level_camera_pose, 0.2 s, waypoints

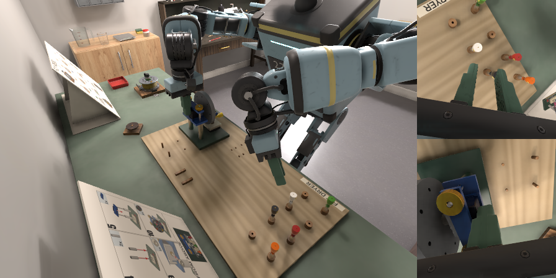R -85 387 615, 0 100 0, -83 -1 -56, 0. L 153 386 326, 36 87 -34, -25 -26 -93, 25. Base. Camera 522, -2 64 77, 100 3 0
R479597404500600500417499444000 L538597331536587466475474407025 B500500500

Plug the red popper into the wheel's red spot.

R479597404499600500417500444000 L543597309557576468460492409025 B499500500
